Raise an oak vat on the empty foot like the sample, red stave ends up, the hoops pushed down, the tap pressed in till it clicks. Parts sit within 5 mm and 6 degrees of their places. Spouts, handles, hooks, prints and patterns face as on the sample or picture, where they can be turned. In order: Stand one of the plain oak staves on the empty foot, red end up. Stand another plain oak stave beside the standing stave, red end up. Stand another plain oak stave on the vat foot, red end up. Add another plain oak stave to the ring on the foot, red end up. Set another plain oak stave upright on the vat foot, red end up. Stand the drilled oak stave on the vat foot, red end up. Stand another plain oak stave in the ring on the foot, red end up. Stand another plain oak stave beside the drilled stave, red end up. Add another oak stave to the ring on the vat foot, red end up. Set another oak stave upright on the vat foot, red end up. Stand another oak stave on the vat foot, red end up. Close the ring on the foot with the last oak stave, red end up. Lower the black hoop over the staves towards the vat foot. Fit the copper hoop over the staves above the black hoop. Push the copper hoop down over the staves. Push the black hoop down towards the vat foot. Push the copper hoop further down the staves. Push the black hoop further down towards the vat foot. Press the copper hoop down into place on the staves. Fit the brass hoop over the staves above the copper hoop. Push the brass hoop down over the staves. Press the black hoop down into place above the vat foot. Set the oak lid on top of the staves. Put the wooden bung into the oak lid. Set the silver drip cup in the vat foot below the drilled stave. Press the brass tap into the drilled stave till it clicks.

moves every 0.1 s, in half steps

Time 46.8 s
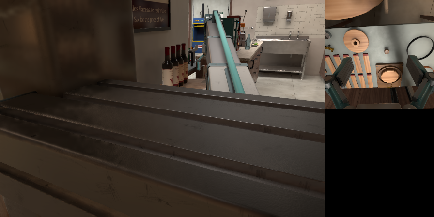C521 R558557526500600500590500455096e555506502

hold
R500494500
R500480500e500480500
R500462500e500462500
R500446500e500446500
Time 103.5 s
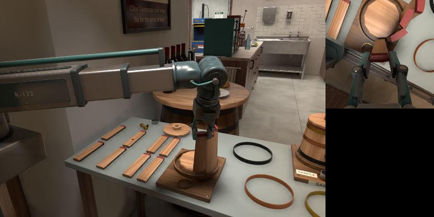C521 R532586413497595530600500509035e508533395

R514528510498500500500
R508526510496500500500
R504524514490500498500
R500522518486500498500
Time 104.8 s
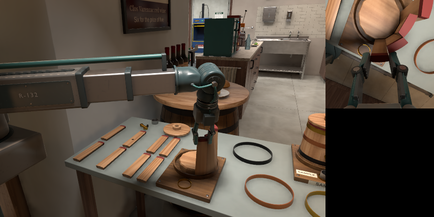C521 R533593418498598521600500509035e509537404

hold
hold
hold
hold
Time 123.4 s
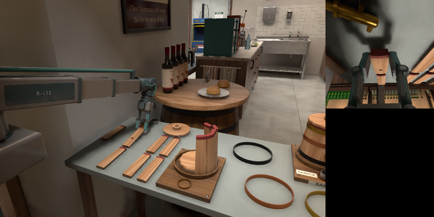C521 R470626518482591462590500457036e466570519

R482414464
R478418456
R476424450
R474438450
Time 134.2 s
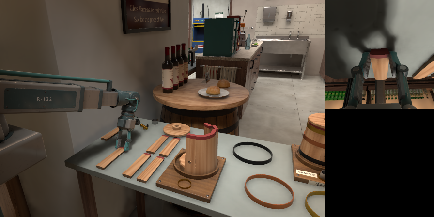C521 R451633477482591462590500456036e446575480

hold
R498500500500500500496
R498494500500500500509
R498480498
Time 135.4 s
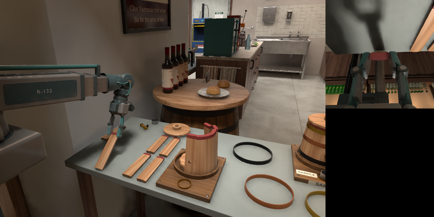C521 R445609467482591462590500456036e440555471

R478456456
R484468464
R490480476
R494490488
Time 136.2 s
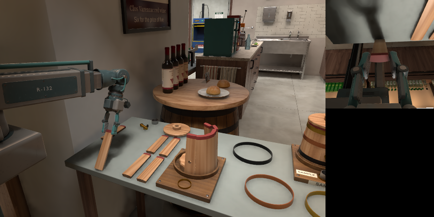C521 R442604461482591462590500456036e436550464

hold
hold
hold
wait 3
R502484498502504498500
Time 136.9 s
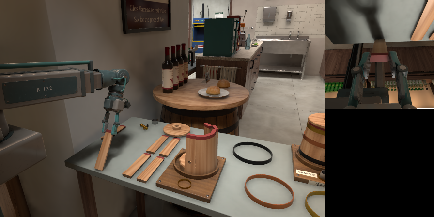C521 R443604461482591462590500456035e436550464

R508464496502508494500
R522440494502520484500
R538426494500534474500
R562430498496556462500
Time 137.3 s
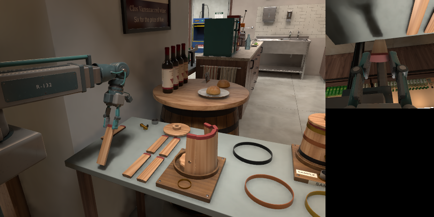C521 R445596460485592465585494448035e437543462

R586442500492576452500
R604458504490590446500
R612470506490598444500
R614480506492600444500
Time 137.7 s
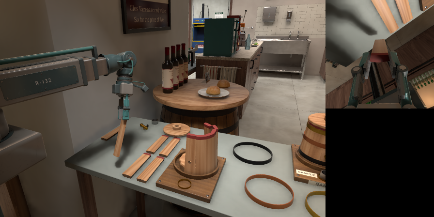C521 R461587461495594465547471416035e446535463

R616486506492602446500
R618490504494604448500
R620492504494606452500
R620492504496606454500
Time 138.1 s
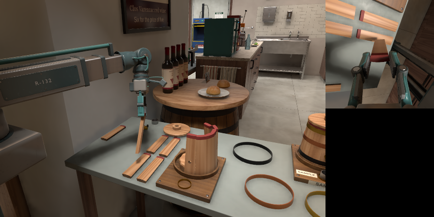C521 R481585462502593462482463409035e461534467

R620494506496606456500
R620494504498608458500
R622494504498610460500
R622494502500610464500
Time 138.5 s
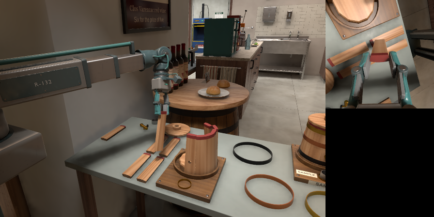C521 R501584463499592460425473440035e481533470

R624494502502610466500
R624494500504612468500
R622496500504612472500
R618498500504604476500
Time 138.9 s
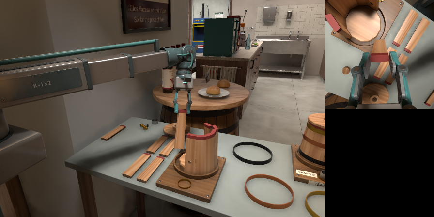C521 R522583463492593465400491498035e505532470

R610500502504590480500
R590502504502566486500
R568504506500542492500
R540504506500522496500
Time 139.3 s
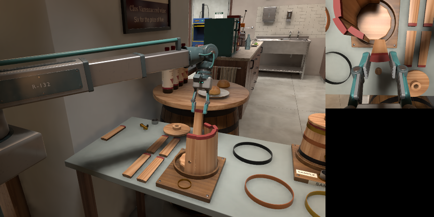C521 R538584464486595471408499540035e523531469

hold
hold
hold
hold
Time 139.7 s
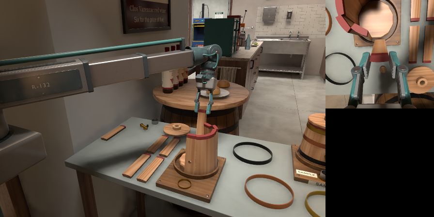C521 R540584464486595472410500544035e526531469

R502504496
R506508492
R510518488
R512524488
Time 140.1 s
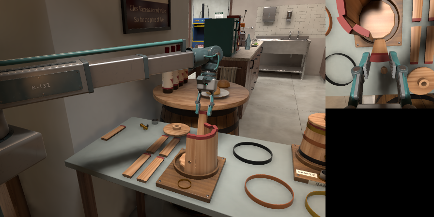C521 R541586463486595472410500544035e527532468

R508528488502500498500
R502528488504500498500
R496526484510500496500
R492522482514498494500
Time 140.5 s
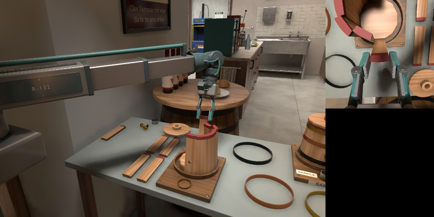C521 R542590461487596475410499544035e527536465

R492516482514500492500
R492510484512500494500
hold
hold
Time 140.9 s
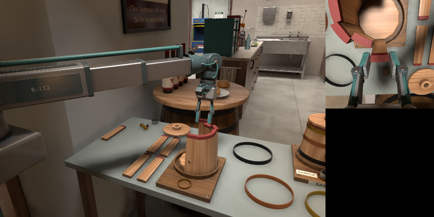C521 R540592458490598481410499544035e523537459

hold
R500500500
hold
hold
R500500500500500500513
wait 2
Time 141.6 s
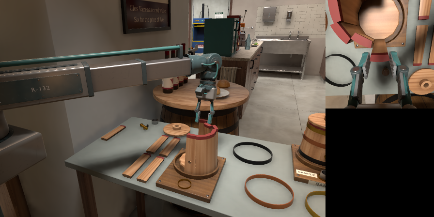C521 R540592458490598481410499544041e523537459

hold
hold
hold
R500492500
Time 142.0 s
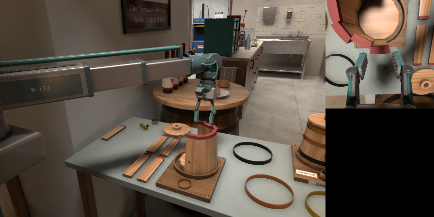C521 R540592458490598481410499544048e523537459

R500480500
R486468510500490502500
R464462528500470506500
R434470552502446512500
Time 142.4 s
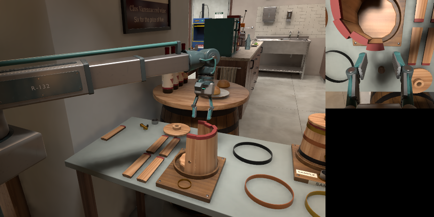C521 R537587461490598480406498535048e521534460

R406484576504422518500
R388502588504408524500
R380518594504400526500
R380532596506398528500
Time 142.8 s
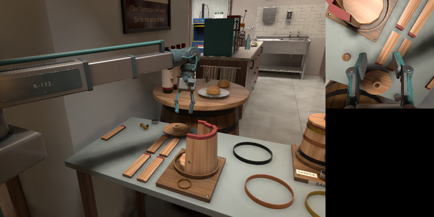C521 R519588475489597477402485484048e506533473

R382542594508398530500
R382548594508398532500
R384554592508398532500
R384556594508398532500
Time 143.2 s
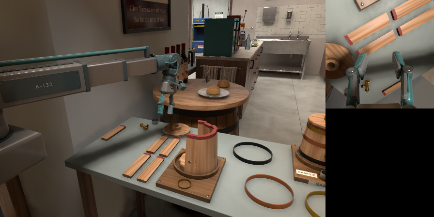C521 R499596491487595473432472432048e490540488

R384556594510400534500
R382556594510400536500
R382556592510400536500
R384556592512400536500
